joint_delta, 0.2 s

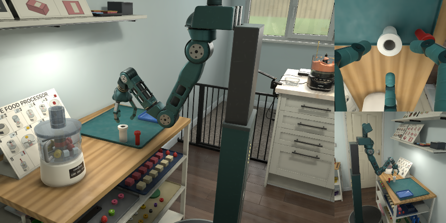R joints -4 16 123 -23 -103 -157, 467 -14 142, 0 0 -100, -85 53 0, 70, tips 0 -43 153, 38 22 152, -37 22 153. Torso joints 682. Base. Camera -258 1192 699, 35 -87 -35, -93 -38 2

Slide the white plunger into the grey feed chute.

R502484487503527510498t500501500i499499501m501500500 B500500500
